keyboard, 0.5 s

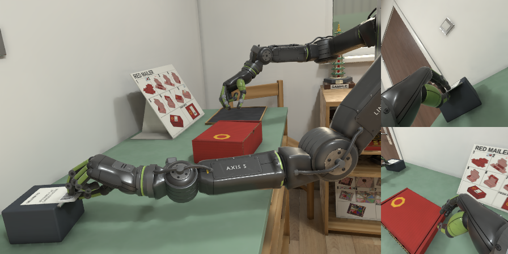R 133 226 1124, -10 86 -50, -98 0 19, 20, tips 15 29 125, 24 64 125, 6 65 125, -10 40 66, -21 39 60. L -262 272 611, -85 53 6, 53 85 -4, 1, tips 15 -38 124, 24 -54 126, 6 -54 125, -10 -40 64, -21 -39 57. Base. Camera 1132, -2 25 97, 100 10 0

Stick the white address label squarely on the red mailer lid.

R> a1 L> d24 r32 s3 x1 ring 1 0 -4 little 0 0 -4
